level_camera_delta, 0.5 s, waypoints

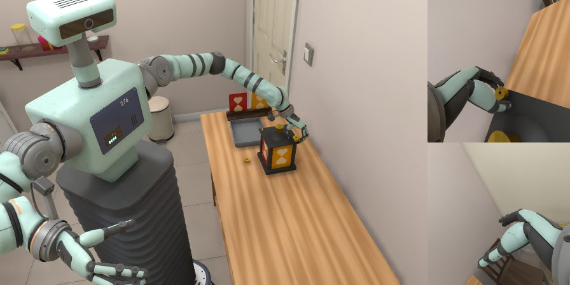R -149 426 270, 90 27 35, 36 -1 -93, 81, tips 13 -10 103, 18 89 104, 3 90 105. L 293 830 1018, -1 100 1, -92 -1 40, 33, tips 13 -16 105, 20 -63 106, 5 -62 105. Base. Camera 1008, -4 63 77, 100 6 0

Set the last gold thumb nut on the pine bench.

R500500499500500500500 L501500502499583500499t500500500i500501500m500500500 B500500500
